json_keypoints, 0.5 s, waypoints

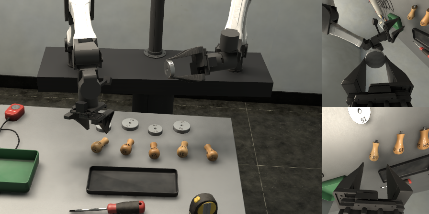R 512 -197 84, 20 4 -98, 44 89 12, 64. L 422 23 248, 34 -94 1, 51 17 -84, 52. Camera 1859 -113 1035, -84 7 -54, 4 100 5
{"right": {"points": [488.1, -201.2, 201.5, 493.6, -234.4, 78.9, 530.4, -159.5, 89.1]}, "left": {"points": [381.4, 135.8, 246.1, 440.2, 28.9, 217.2, 403.4, 16.6, 278.3]}}

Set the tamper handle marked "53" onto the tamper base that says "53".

{"right": {"points": [505.2, -204.8, 155.5, 498.4, -239.0, 33.2, 540.4, -166.5, 39.5]}, "left": {"points": [381.4, 135.8, 246.1, 439.0, 28.5, 219.2, 404.6, 17.0, 276.3]}}
